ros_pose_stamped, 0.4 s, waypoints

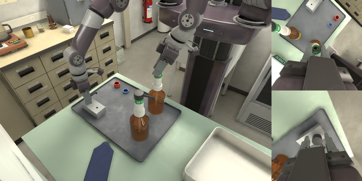R 588 -254 71, 0 0 -100, -34 -94 0, 52. L 381 -6 236, 22 -35 -91, -84 -54 0, 32. Base. Camera 840 329 633, -53 -53 -67, -69 73 -3
right_pose: {position: {x: 0.5878, y: -0.2541, z: 0.0706}, orientation: {x: -0.985, y: 0.172, z: -0.001, w: 0.002}}
right_gripper: {position: 0.0523}
left_pose: {position: {x: 0.3808, y: -0.0057, z: 0.2360}, orientation: {x: 0.857, y: -0.469, z: 0.188, w: 0.104}}
left_gripper: {position: 0.0321}
base: {forward: 0.0000, left: 0.0000, turn_left: 0.000}

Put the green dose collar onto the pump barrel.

right_pose: {position: {x: 0.5878, y: -0.2540, z: 0.0707}, orientation: {x: -0.985, y: 0.172, z: 0.000, w: 0.001}}
left_pose: {position: {x: 0.3792, y: -0.0038, z: 0.2311}, orientation: {x: 0.842, y: -0.460, z: 0.245, w: 0.138}}
left_gripper: {position: 0.0289}
base: {forward: 0.0001, left: 0.0002, turn_left: 0.000}
